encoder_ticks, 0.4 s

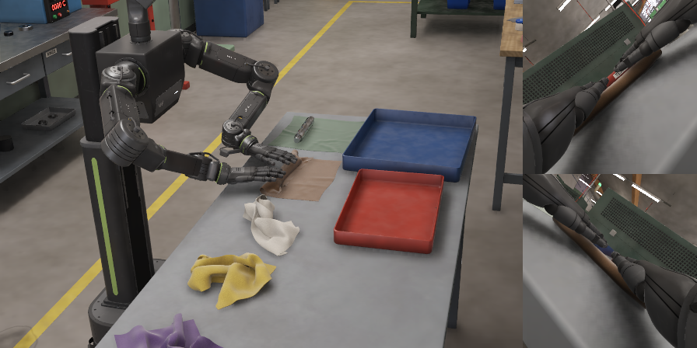R joints 75 64 -121 125 -34 -47 116, 476 -174 802, 49 22 -85, 81 26 53, 25, tips 46 87 62, 22 121 81, 3 129 86, -15 121 82, -34 105 70. L joints 67 20 -109 110 -13 -73 104, 485 -68 802, 48 -23 -85, -80 27 -53, 25, tips 47 -87 63, 23 -120 81, 4 -129 86, -15 -122 82, -33 -103 72. Torso joints 657. Base. Camera 1103 -1980 1757, -30 86 -43, 95 30 -5
2904,2771,670,3466,1666,1508,3367,25,46,87,62,22,121,81,3,129,86,-15,121,82,-34,105,70,2815,2271,806,3303,1899,1219,3232,25,47,-87,63,23,-120,81,4,-129,86,-15,-122,82,-33,-103,72,657,0,0,2048

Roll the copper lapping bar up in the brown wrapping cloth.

2886,2760,673,3447,1649,1508,3382,25,46,87,63,22,121,81,3,129,85,-15,121,81,-34,104,71,2809,2265,793,3287,1886,1225,3247,25,48,-87,62,22,-120,82,4,-128,86,-14,-122,82,-33,-103,72,656,0,0,2048
